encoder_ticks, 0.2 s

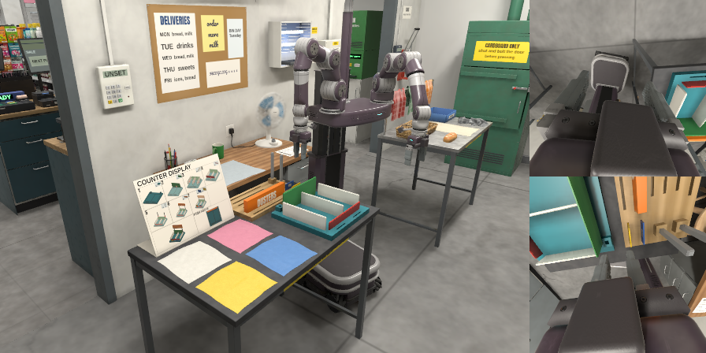R joints 82 20 38 123 -21 -2 14, 98 -422 225, 1 0 -100, -96 -26 -1, 30. L joints -28 43 27 75 0 34 28, 458 -25 223, 0 0 -100, 0 -100 0, 94. Torso joints 894. Base. Camera 1468 -1558 832, -77 52 -37, 56 83 -1
2977,2274,2484,3453,1813,2024,2202,30,1728,2541,2360,2903,2049,2437,2368,94,894,0,0,2048

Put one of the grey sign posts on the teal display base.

3113,2300,2407,3498,1742,2030,2138,30,1727,2540,2361,2904,2048,2436,2369,94,894,0,0,2048
